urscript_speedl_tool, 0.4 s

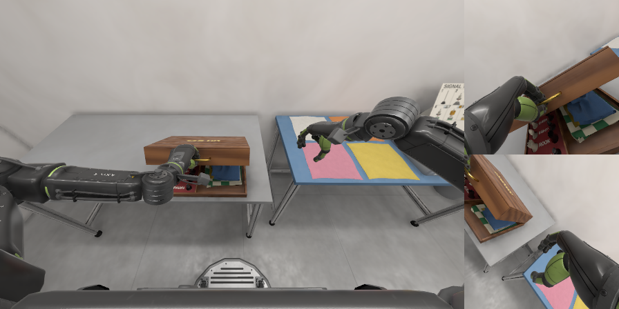R 254 377 343, 0 100 1, -40 -1 92, 51, tips 15 14 124, 24 80 125, 7 80 126, -10 40 66, -21 39 59. L -133 448 359, 12 89 44, 0 44 -90, 0, tips 15 -44 123, 22 -53 125, 5 -49 123, -10 -43 56, -22 -42 51. Base. Head 0 49. Camera 662, 0 75 66, 100 0 0

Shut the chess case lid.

speedl(in_tool([0.000, 0.000, 0.000, 0.00, 0.00, 0.00]), a=5) # right
rq_move(119) # right
set_thumb([0.000, 0.000, 0.000]) # right
set_index([0.000, 0.000, 0.000]) # right
set_middle([0.000, 0.000, 0.000]) # right
set_ring([0.000, 0.000, 0.000]) # right
set_little([0.000, 0.000, 0.000]) # right
speedl(in_tool([-0.002, 0.066, 0.037, 0.05, 0.01, 0.01]), a=5) # left
rq_move(255) # left
set_thumb([0.000, 0.000, 0.000]) # left
set_index([0.000, 0.000, 0.000]) # left
set_middle([0.000, 0.000, 0.000]) # left
set_ring([0.000, 0.000, 0.000]) # left
set_little([0.000, 0.000, 0.000]) # left
set_base([0.000, 0.000, 0.000])
set_head([0.00, 0.00])
